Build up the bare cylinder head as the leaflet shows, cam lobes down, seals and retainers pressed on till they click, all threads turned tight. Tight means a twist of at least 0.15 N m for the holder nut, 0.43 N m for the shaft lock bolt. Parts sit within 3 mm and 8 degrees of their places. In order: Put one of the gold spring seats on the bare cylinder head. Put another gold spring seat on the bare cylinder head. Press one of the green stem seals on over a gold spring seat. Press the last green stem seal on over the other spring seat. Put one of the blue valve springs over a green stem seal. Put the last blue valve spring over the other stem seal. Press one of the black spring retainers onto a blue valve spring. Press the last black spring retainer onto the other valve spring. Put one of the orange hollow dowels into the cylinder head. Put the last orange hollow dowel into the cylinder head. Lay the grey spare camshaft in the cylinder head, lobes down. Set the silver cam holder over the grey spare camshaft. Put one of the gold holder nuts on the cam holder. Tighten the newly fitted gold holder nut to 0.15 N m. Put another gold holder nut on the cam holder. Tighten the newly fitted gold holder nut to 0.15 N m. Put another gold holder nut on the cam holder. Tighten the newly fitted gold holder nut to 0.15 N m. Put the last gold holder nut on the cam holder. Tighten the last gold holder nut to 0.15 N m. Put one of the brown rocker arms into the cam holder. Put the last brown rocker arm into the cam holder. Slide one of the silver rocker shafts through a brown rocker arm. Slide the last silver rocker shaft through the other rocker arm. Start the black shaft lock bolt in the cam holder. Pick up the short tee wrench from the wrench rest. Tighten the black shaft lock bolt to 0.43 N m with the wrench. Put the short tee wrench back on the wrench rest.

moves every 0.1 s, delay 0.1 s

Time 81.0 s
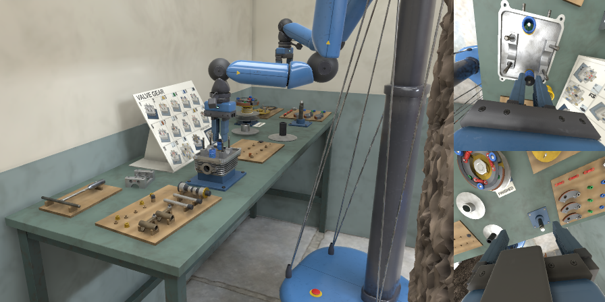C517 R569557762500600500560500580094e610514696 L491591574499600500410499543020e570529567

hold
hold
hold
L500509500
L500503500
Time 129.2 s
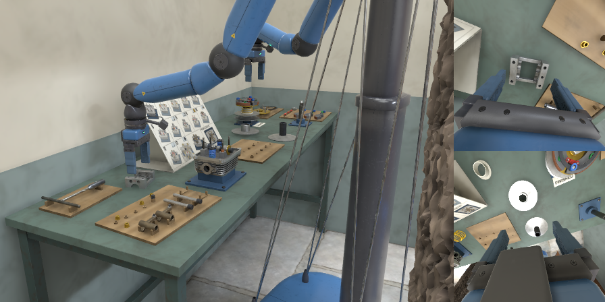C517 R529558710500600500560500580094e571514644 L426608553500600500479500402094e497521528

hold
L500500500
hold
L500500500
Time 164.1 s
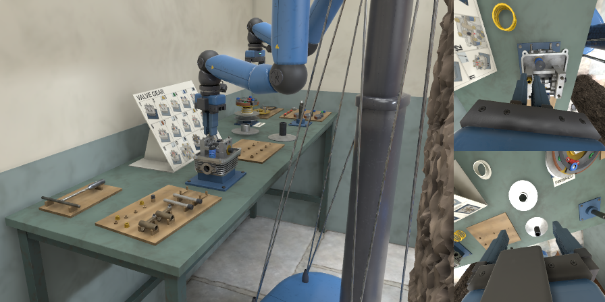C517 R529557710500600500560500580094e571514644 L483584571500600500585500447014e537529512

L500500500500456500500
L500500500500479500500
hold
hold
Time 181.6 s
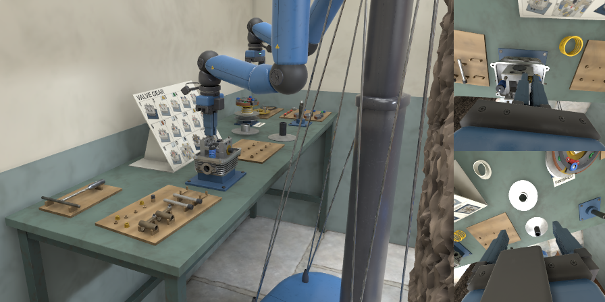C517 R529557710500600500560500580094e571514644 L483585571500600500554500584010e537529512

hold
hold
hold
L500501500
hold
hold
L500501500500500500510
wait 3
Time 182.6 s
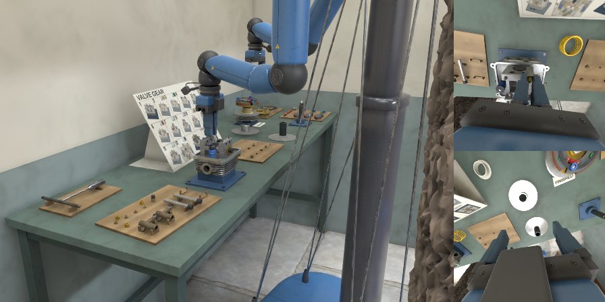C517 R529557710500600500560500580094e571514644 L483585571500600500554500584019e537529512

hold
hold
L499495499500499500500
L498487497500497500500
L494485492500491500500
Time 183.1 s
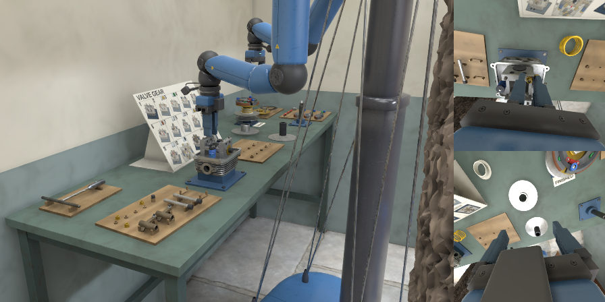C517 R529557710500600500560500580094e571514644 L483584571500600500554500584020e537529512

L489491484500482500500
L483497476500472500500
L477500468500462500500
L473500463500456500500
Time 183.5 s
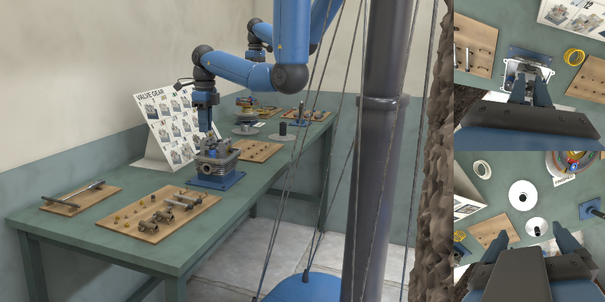C517 R529557710500600500560500580094e571514644 L478580565500600500529500596020e538529512

L472501462500455500500
L471506462499455500500
L471512461499455500500
L472517461499455500500
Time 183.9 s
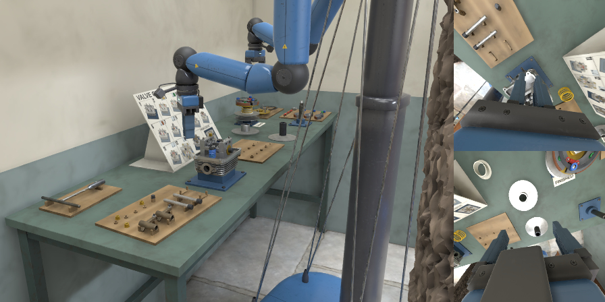C517 R529557710500600500560500580094e571514644 L466581548500600501462499592020e538529514

L471522462499454501500
L471525462499454501500
L471526462499455500500
L472526462499455500500
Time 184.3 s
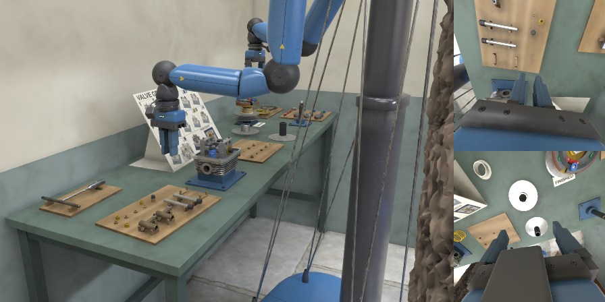C517 R529557710500600500560500580094e571514644 L452592529500600501407500538020e529529516

L472526462499455501500
L475524466500460501500
L480522473500468500500
L486522481499478500500
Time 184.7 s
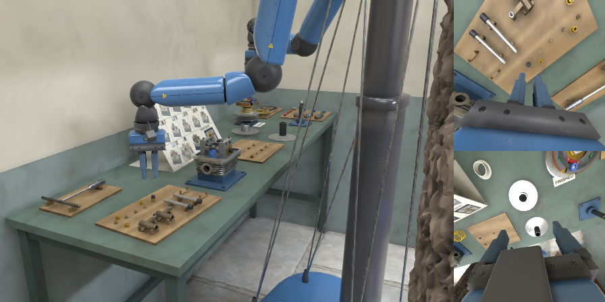C517 R529557710500600500560500580094e571514644 L441602515500600501402500481020e520528515

L492523490499488501500
L497518496499495501500
L499508499
L499502500500500500500
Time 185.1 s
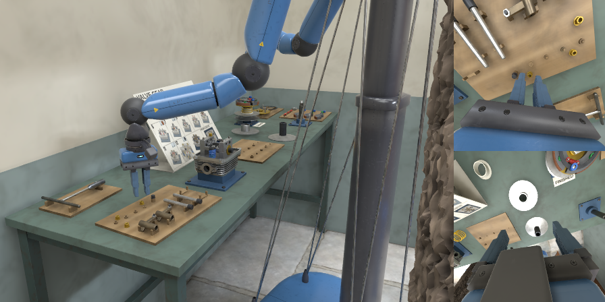C517 R529557710500600500560500580094e571514644 L437612509500600500409500459020e513527514

hold
hold
hold
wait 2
L501507500500501500500
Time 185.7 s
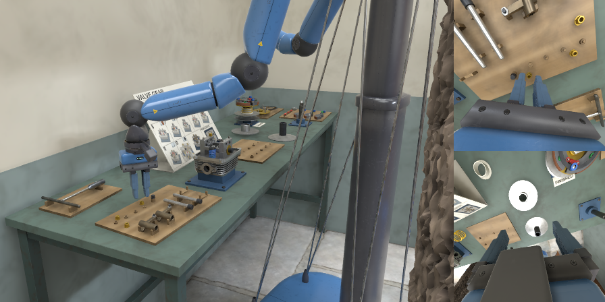C517 R529557710500600500560500580094e571514644 L437612509500600500409500459020e512527514

L500515500500502500500
L500514500500502500500
L500508500
L500504500
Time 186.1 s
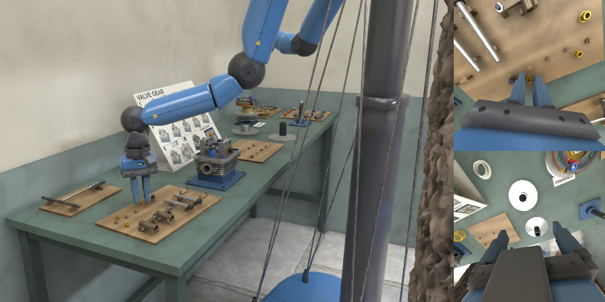C517 R529557710500600500560500580094e571514644 L437617509500600500408500461020e510526514

hold
hold
hold
L501500500500500500480
hold
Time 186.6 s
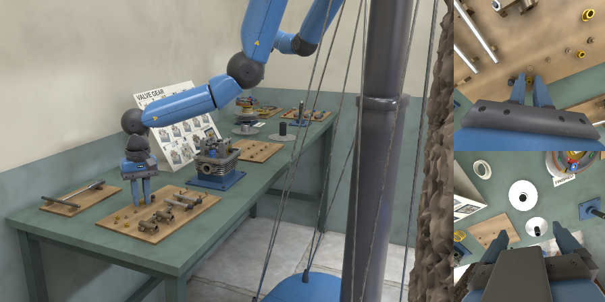C517 R529557710500600500560500580094e571514644 L437618509500600500408500461020e509526514

hold
hold
hold
hold
L500492500
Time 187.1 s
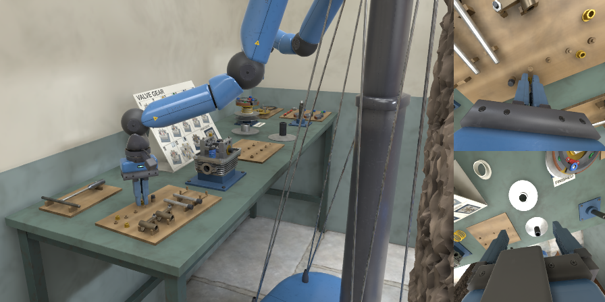C517 R529557710500600500560500580094e571514644 L437618509500600500408500461009e509526514

L500479500
L502471501500497500500
L505470503500492500500
L510473508500484500500
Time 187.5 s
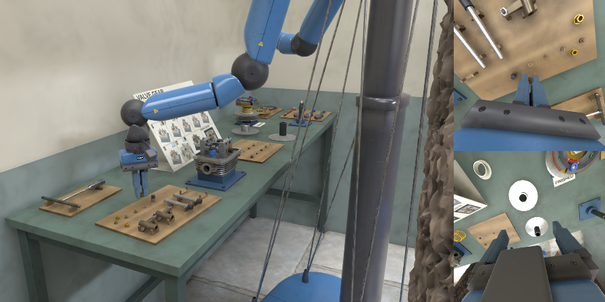C517 R529557710500600500560500580094e571514644 L437610510500600500409500460009e513527514

L516480512500474500500
L521485516500465499500
L524485519501459499500
L525484520501457500500
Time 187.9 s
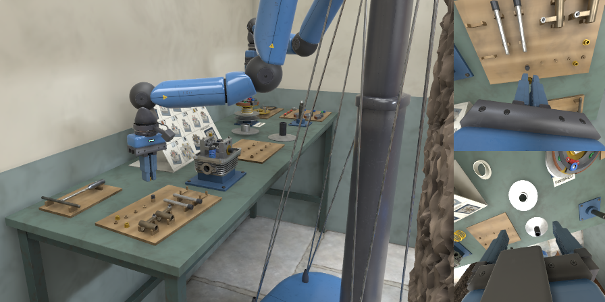C517 R529557710500600500560500580094e571514644 L445600516500600500436500423009e525529516

L525484520500456500500
L526484520500456500500
L526485520501456500500
L526485520501455499500
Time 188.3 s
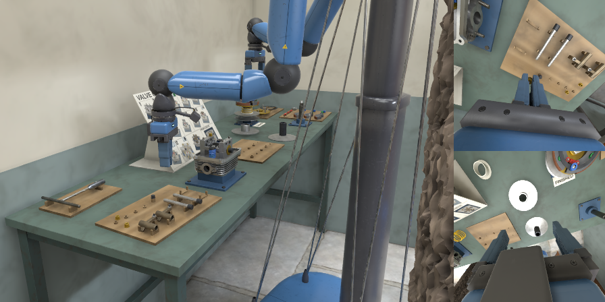C517 R529557710500600500560500580094e571514644 L455593523499600500489499401009e535529515

L525484519500455499500
L525484519500456500500
L525484520501456500500
L525485520501456500500
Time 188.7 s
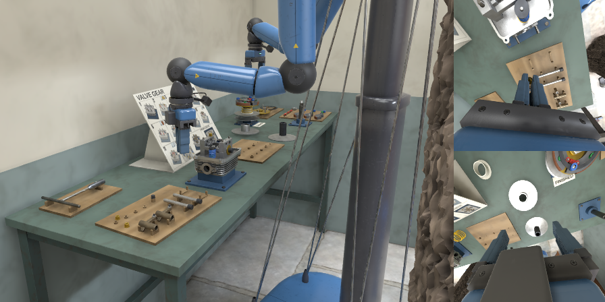C517 R529557710500600500560500580094e571514644 L466586532500600499554500416009e544529513

L526486520501455499500
L526490520501455499500
L525494520500456500500
L525497520500455500500
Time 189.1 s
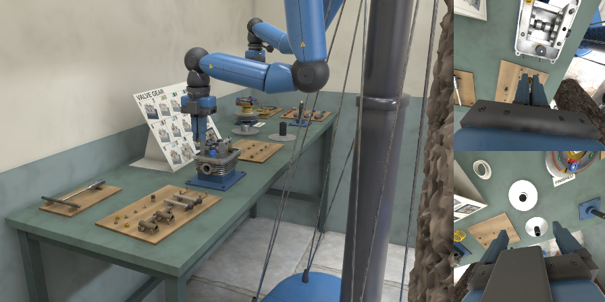C517 R529557710500600500560500580094e571514644 L478580541500600500595500469009e550528508

L525499520501455500500
L523500518501458500500
L520500516500464499500
L515503512500473499500
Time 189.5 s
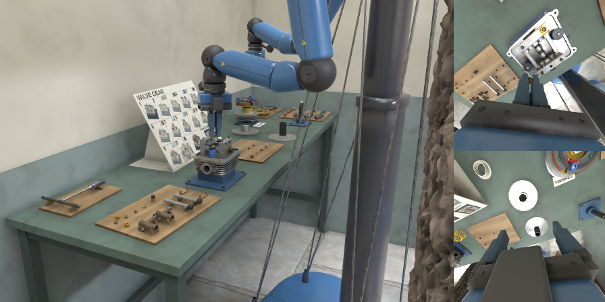C517 R529557710500600500560500580094e571514644 L489580550499600500594501534009e553526501

L509507507501484500500
L504508503501492500500
L502505501
L501502500500499500500
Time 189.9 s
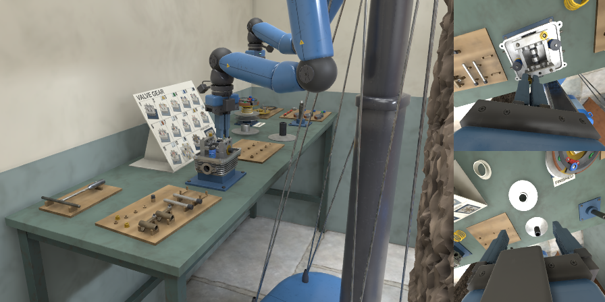C517 R529557710500600500560500580094e571514644 L493582553500600500581500559009e552526499

hold
L500500500
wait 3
L500501500
L500503500
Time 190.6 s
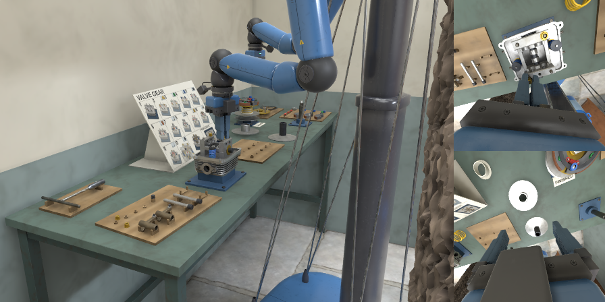C517 R529557710500600500560500580094e571514644 L494583553500600500580500560009e552526498

L500504500
L499504500500504500500
L500502501500523500500
L500502501500543500500
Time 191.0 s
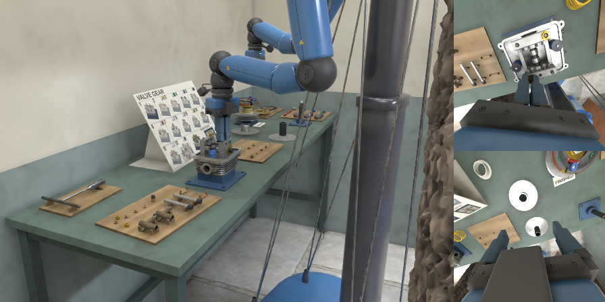C517 R529557709500600500560500580094e571514644 L493584553500600500582500558009e552526499

L500502501500553500500
L500502501500555500500
L501502501500555500500
L501502501500555500500
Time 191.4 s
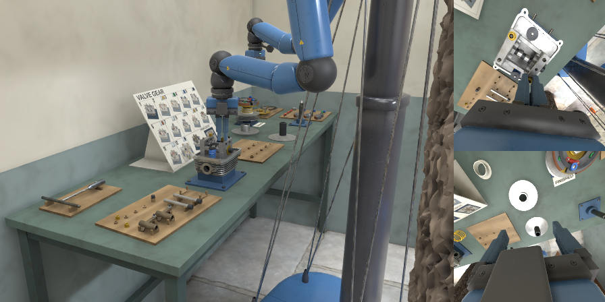C517 R529557709500600500560500580094e571514644 L493584553500600500599500488009e552526499

L501502501500555499500
L501502501500555499500
L501502501500555499500
L501502501500555500500
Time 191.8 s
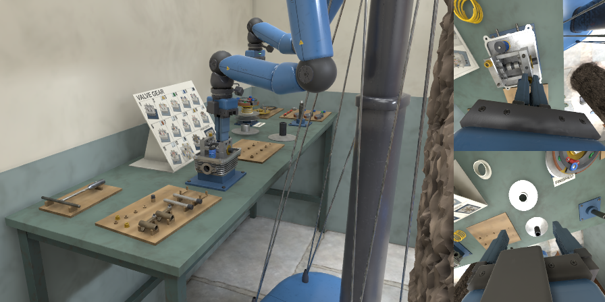C517 R529557709500600500560500580094e571514644 L493584553500600500558500419009e552526499

L501502500500555500500
L501501500500555499500
L501501500500555499500
L501501500500556500500
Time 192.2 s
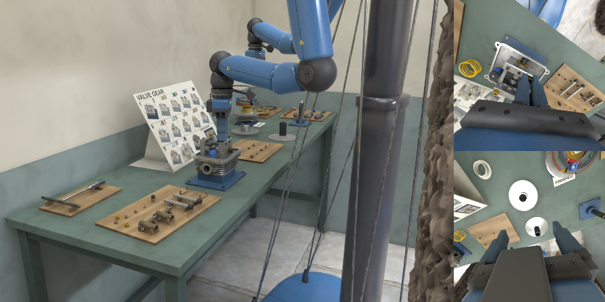C517 R529557710500600500560500580094e571514644 L493584553500600500479500402009e552526499

L501501500500555500500
L501501500500555500500
L501501499500555500500
L501501499500555500500
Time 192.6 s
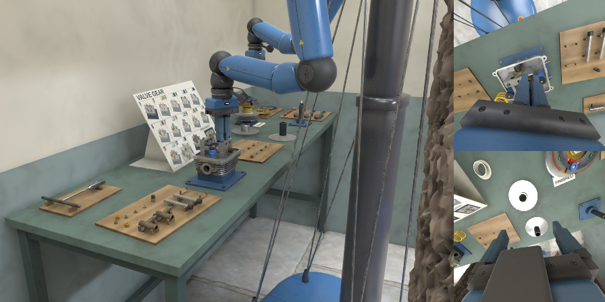C517 R529557710500600500560500580094e571514644 L493584553500600500413500451009e552526499

L501501499500554500500
L500501499500554500500
L500501499500555500500
L500501499500555500500
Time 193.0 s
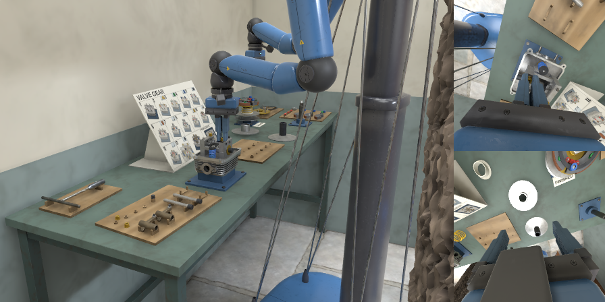C517 R529557710500600500560500580094e571514644 L493584553500600501405500531009e552526499

L500501499500555500500
L500501500500554501500
L500501500500554501500
L500501500500554500500
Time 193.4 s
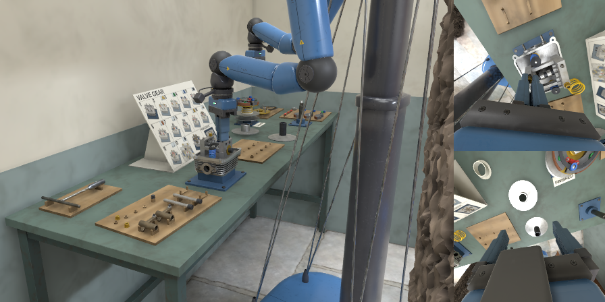C517 R529557710500600500560500580094e571514644 L494584553500600500460500592009e552526499

L500501500500555500500
L500501500500551500500
L500501500500531500500
hold
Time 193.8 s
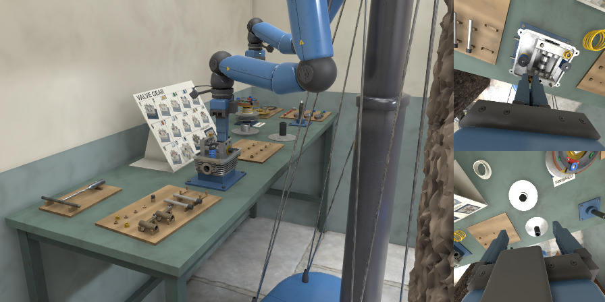C517 R529557710500600500560500580094e571514644 L494584553500600500539500592009e552526499

L500501500500502500500
hold
hold
L500501501500499500510
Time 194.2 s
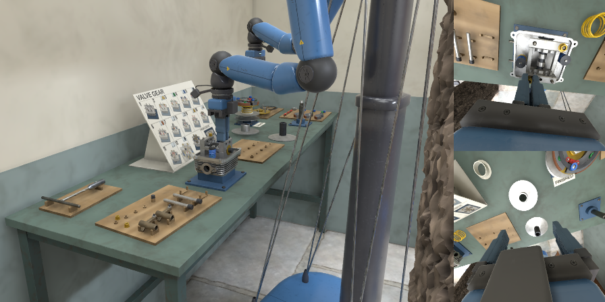C517 R529557710500600500560500580094e571514644 L494584553500600500548500588009e552526499

L500501501500499500505
hold
hold
L500500500500496500500
L500499500500476500500
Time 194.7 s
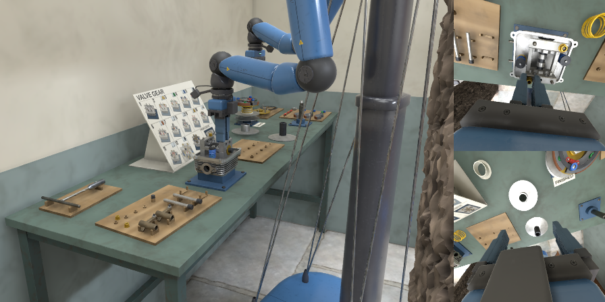C517 R529557710500600500560500580094e571514644 L493584553500600500547500588014e552526499

L500498500500454500500
L500498500500445500500
L500499500500443500500
L500500500500443500500
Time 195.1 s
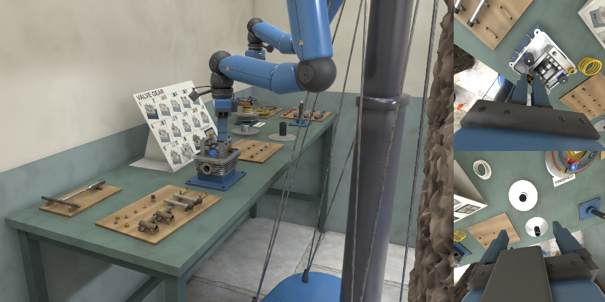C517 R529557710500600500560500580094e571514644 L493584553500600500481500598014e552526499

L500500500500443500500
L500500500500443500500
L500500500500444500500
L501500499500444500500
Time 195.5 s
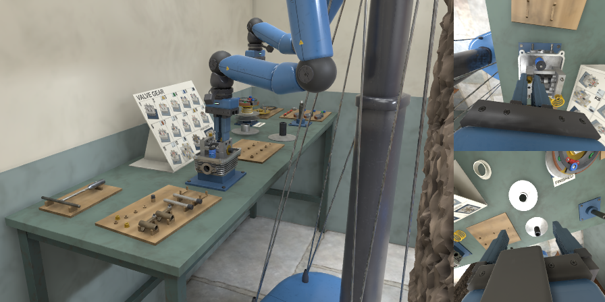C517 R529557710500600500560500580094e571514644 L493584553500600500412500548014e552526499

L501500499500443500500
L500500500500443500500
L500500500500443500500
L500499500500443500500
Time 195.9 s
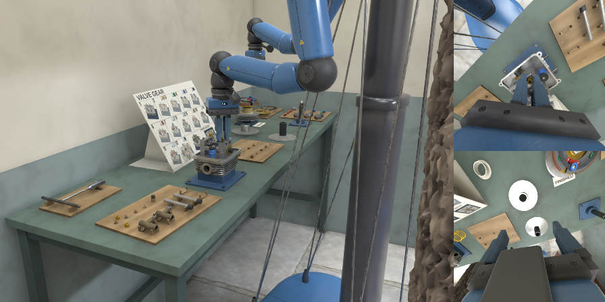C517 R529557710500600500560500580094e571514644 L494584553500600500407500464014e552526498

L500499500500443500500
L500500500500443500500
L500500500500443500500
L500500500500444500500
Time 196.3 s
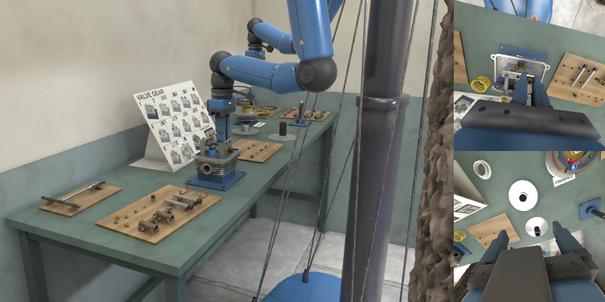C517 R529557710500600500560500580094e571514644 L494584553500600500468500405014e552526498

L500500500500444500500
L500500500500443500500
L500500500500443500500
L500500500500443500500
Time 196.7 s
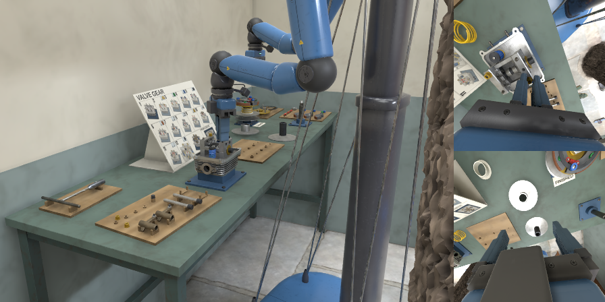C517 R529557710500600500560500580094e571514644 L493584553500600500552500415014e552526499

L500499500501443500500
L500499500501443500500
L500500500500447500500
L500500500500468500500
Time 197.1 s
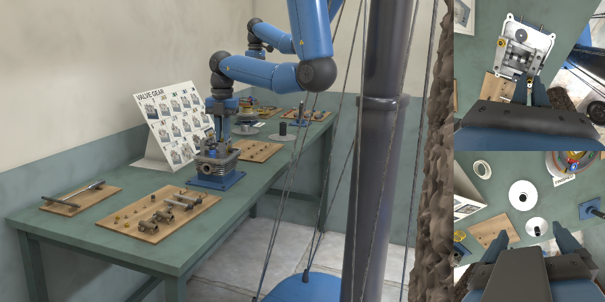C517 R529557710500600500560500580094e571514644 L493584553500600500599500484014e552526499

L500500500500489500500
hold
hold
L501500500500501500486
